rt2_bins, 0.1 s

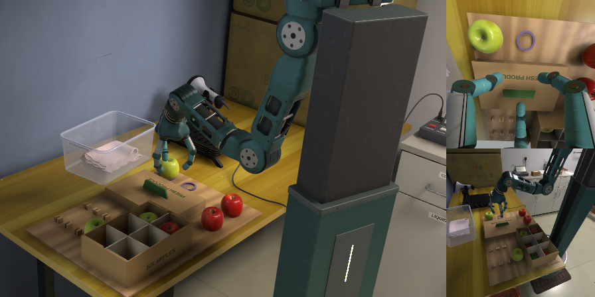R 466 106 856, -1 1 -100, -99 14 1, 70, tips 0 -43 152, 37 22 152, -37 22 152. Base. Camera -961 928 1714, 74 -52 -44, -54 -84 9

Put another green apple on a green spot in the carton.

0 144 119 127 129 127 125 134 128 128 128 128 128 128 128 128 128 128 128 128
